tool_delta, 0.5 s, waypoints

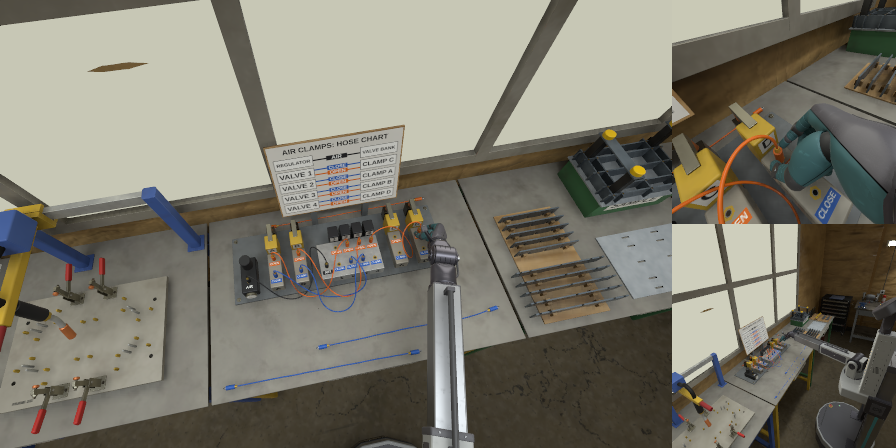R 288 1088 549, -48 75 45, 78 14 61, 6, tips 15 29 122, 16 66 122, 7 34 80, -9 30 73, -18 31 64. Base. Camera 1165, -2 88 47, 100 2 0

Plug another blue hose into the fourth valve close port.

R495506381511478463499t500500500i500498500m499502507r500501505l500501506 B500500500
